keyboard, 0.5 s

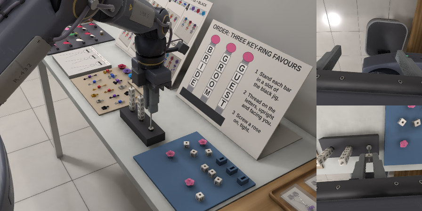R -16 510 756, 0 100 0, 54 0 -84, 13. L -341 385 802, 0 100 0, 42 0 -91, 110. Base. Camera 615, 0 56 83, 100 0 0

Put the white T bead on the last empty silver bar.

R> f47 x6
